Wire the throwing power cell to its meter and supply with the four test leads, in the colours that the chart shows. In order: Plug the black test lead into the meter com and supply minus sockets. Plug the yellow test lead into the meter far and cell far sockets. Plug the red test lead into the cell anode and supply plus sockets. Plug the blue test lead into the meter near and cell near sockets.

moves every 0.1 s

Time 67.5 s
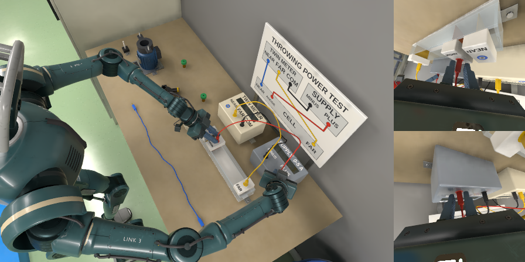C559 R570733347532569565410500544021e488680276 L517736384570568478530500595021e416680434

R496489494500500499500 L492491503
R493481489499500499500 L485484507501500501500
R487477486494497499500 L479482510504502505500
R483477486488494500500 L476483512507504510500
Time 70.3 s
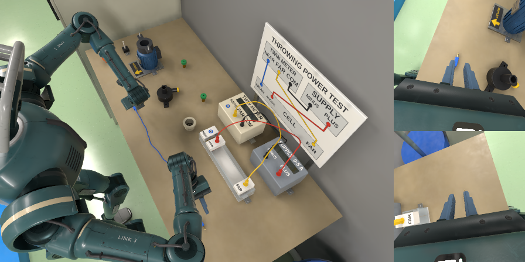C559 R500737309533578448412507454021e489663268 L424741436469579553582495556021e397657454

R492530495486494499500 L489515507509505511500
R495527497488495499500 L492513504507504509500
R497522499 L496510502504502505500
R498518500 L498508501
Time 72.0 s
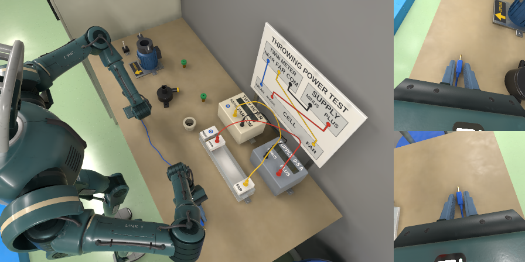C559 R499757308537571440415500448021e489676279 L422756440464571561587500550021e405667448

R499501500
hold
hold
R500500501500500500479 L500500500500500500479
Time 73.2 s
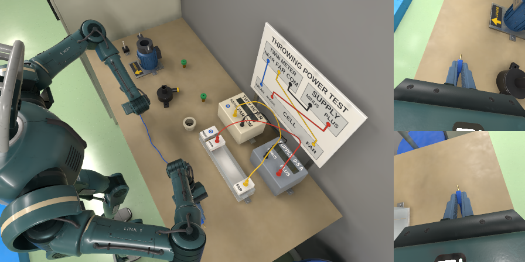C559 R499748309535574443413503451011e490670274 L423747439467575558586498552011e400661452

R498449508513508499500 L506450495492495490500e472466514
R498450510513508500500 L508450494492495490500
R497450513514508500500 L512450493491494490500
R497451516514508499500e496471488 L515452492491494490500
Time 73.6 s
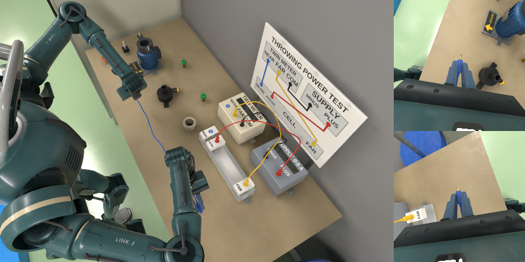C559 R498725313529585456408513463011e489658265 L426725437475586545580492559011e388648457

R497452521514508499500e497471495 L518453491492495489500
R496454524514508499500e497477498 L521454489492495489500
R496457528514508500500 L526456487491494489500
R496459533514508500500 L531459485491494489500
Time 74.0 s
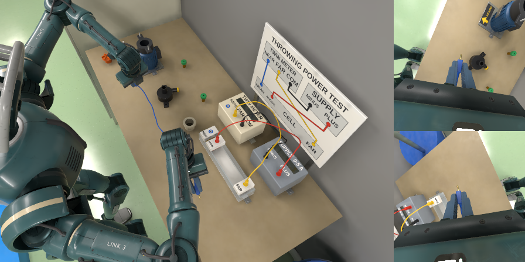C559 R496706323526592471405520478011e488648264 L435705432487594532574487566011e382641457

R496461538515509499500 L537462484491495489500e508483493
R496466542515509499500 L540467483491495489500
R496472545515508499500 L544472481491494488500
R496477548516508499500 L547477481491494488500
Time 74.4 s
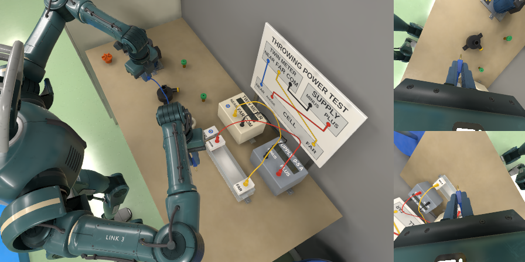C559 R494691341524596489403524496011e488642272 L452690424501598519565485574011e387635454

R497482549516508499500 L549481482491495488500
R498486549516508499500e501495525 L551485482491495488500
R499490550516509499500e500496526 L553488483491494487500
R501492550516509499500e500499526 L554490485491494487500
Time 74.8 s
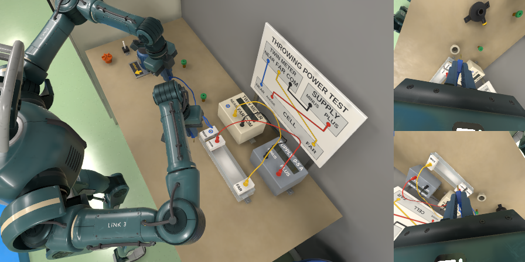C559 R493684362525596508404524514011e489640283 L474683417517598506556485581011e398635448

R503495547516508499500e501506524 L554492489491495488500
R505496545516508499500e501510522 L556493493491495487500
R509500540515509499500 L556495498491494487500
R513503537516509498500 L556497504491494487500e522511485
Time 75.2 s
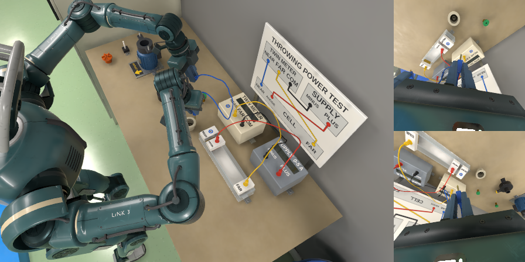C559 R494682381528592526407520531011e489643293 L497679413534594495547488587011e409638442

R517511531516508498500 L554504511491494488500e520514486
R520520524515508499500 L550512515492494488500e519521488
R522533517515508499500 L543525517492495488500e514527493
R520542511515508499500 L534537517492495488500e508531499
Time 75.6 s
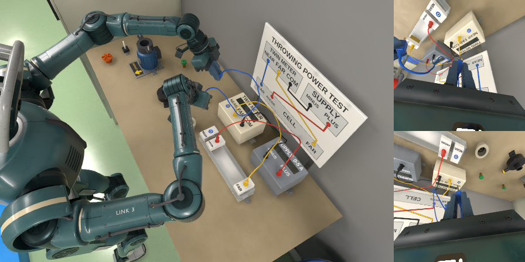C559 R502690393534584542412512546011e490651295 L518684418550585486538493592011e417646436

R516549507515508499500 L525545515492495488500e501535505
R513551505514508498500 L517548511492495488500
R510553503512507498500 L511552509493495490500
R507551502510505499500 L508551506494496492500
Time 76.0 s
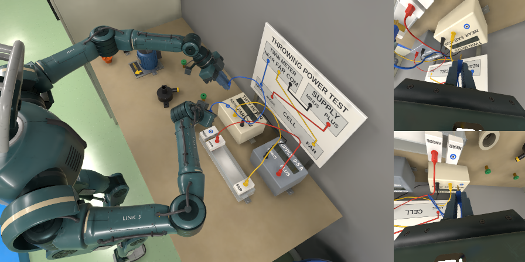C559 R508711396540574554418503558011e491667291 L527703423564574480531499595011e417661438

R504548500506503500500 L505547504
R503541500e496521501 L503540502499499498500e503520494
R501531501 L501530500
R500521500 L500521500
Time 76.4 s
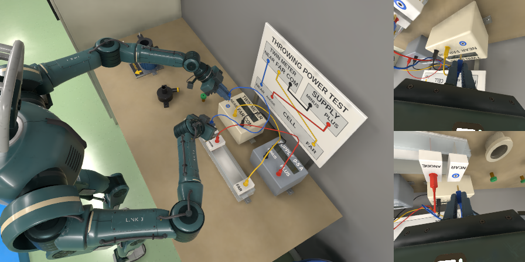C559 R509729396542571557420499560011e489677291 L529720424568570480528501596011e417671436

R500511499 L500511500
L500504500
R500500500
hold
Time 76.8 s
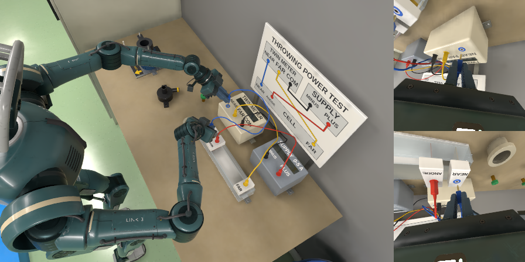C559 R509731396542571557420499560011e488679291 L529723424568570480528500596011e417673436

hold
hold
hold
R499500499 L500500500
R498501498 L500502500
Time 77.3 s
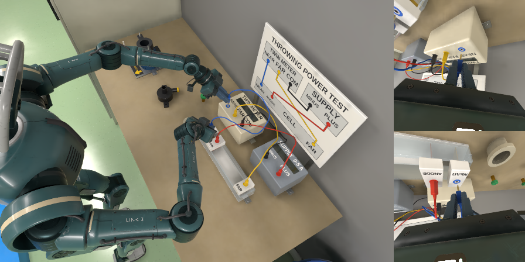C559 R509731396542571557420500560011e488679291 L529723425568570480528500596011e417673436

R498503498 L499505499
R499504499 L499506499500501501500
R500504499 L500506500
R500504499 L500505500
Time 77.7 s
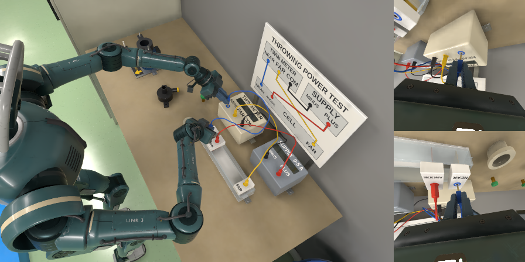C559 R509733396542571557420499560011e488679290 L529726424567571479529501596011e418674435

R500505500 L500505499
R500505500 L500505500
R500506500 L500506500
R499508500500499500500 L500507500
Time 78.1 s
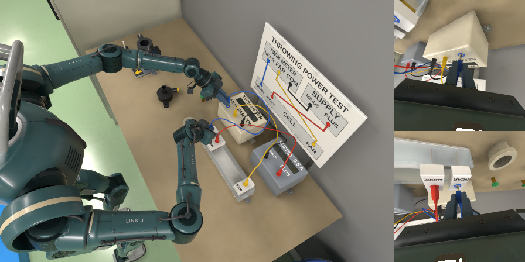C559 R509734396542570557420500560011e488681290 L529727424568570479529500596011e418675434

R499510499 L499509500
R499509499 L499509500
R499510499 L499510500
R499509499 L499509500500500501500
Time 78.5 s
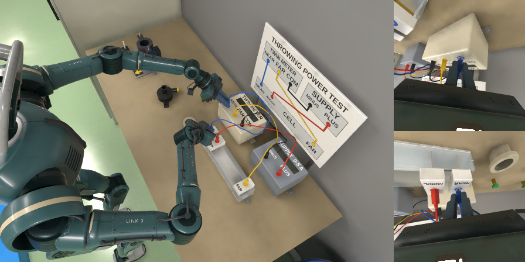C559 R509736396543569558419500559011e487682290 L529729424568570479529500596011e418677434

R499511499 L499511500
R499513499499500501500 L499513500
R499514499 L499514500
R499516499 L498516500500500502500
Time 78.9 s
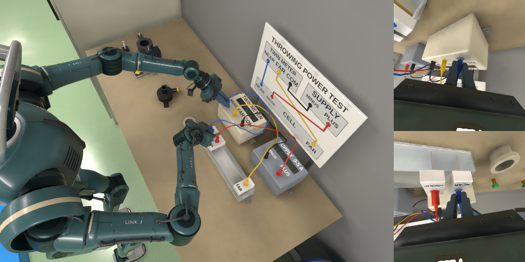C559 R509737396544568559420500559011e487683290 L529730424569569479529500596011e418678433

R499518499498500502500 L498518500
R499517499 L498517500
R500519499498501501500 L498519500
R500522499 L498522500500500503500
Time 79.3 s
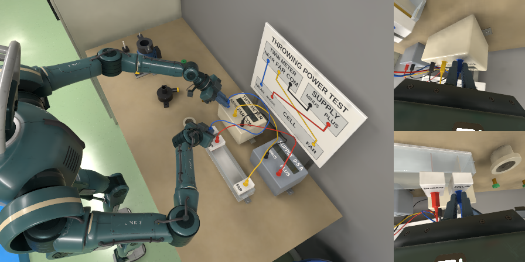C559 R509738396545566560420501560011e487685290 L529731424570568480528500596011e418679433

R502503501499500501500 L503504502500500501500
hold
R502503501 L502504502500500501500
hold
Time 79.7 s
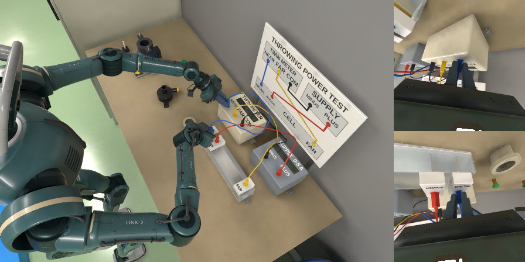C559 R509738396544567559420500560011e487685290 L529731424570568479529500596011e417679434

hold
R502501501 L502502502
R502499501 L502500502
hold
hold
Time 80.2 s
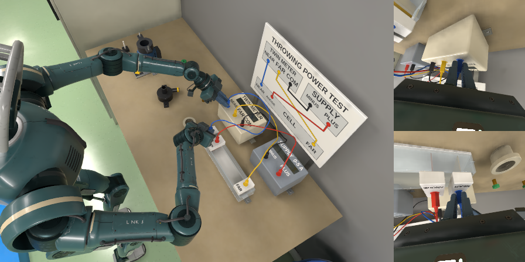C559 R509738396544568559420500560011e487684290 L529731424569569479529500596011e417679434

L500501500500500500500
hold
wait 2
R502499501501500499515 L501501500500500500515
hold
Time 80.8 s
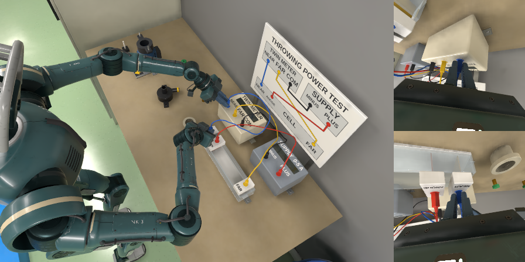C559 R509738396544568559420500559013e487684290 L529731424569569479529500596014e417679434

hold
R500500500500500500500
R498497498 L497497501
R494491493 L492490503
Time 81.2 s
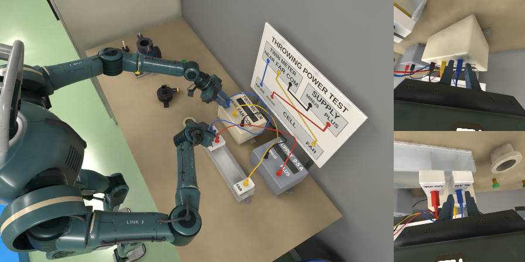C559 R509737396544568559420500559026e487684289 L529731424569569479529500596026e417678434

R488484486 L485482505500499499500
R482477481 L476476504
R478473478 L470473502500500500500
R475472478 L469471499
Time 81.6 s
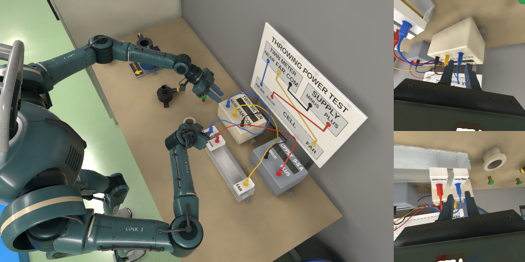C559 R502728388544567559420500560026e488681281 L520721426570568480528500596026e407672445

R474473478e503486482 L468472496e472478523
R474473479 L469473494
R474475481 L470474493
R476478484 L474477492
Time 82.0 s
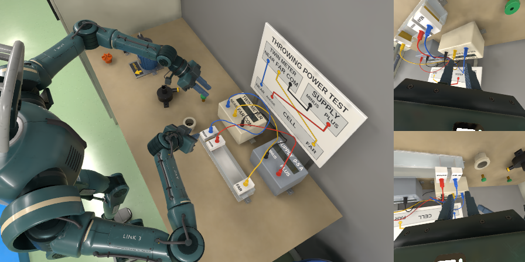C559 R491716379544567559420500560026e489676274 L506709424570568480528500596026e395664454

R480482487 L479482493
R485487490 L484487494
R490492494 L490491496
R495496498 L495496498
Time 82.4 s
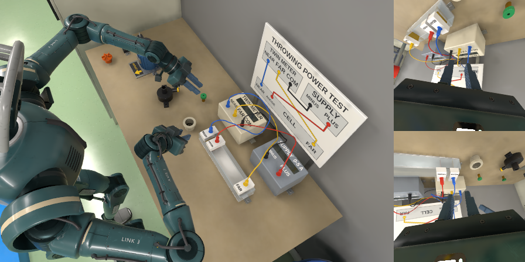C559 R484710375544567559420500560026e489674272 L499703421570568480528500596026e389661457

L499499499
hold
hold
hold
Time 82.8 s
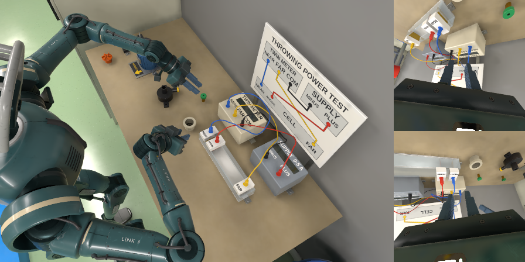C559 R484710374544567559420500560026e489674272 L498703421570568479528500596026e389660457

hold
hold
hold
hold
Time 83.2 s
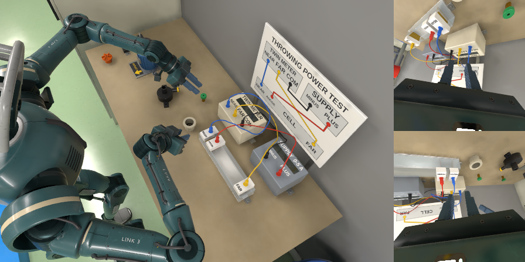C559 R484710374544567559420500560026e489674272 L499703421570568479528500596026e389660457

hold
hold
hold
hold
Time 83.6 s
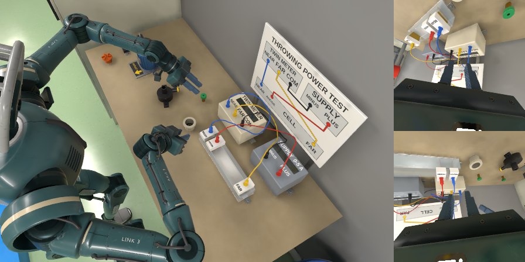C559 R484710374544567559420500560026e489674272 L499703421570568479528500596026e389660457

done
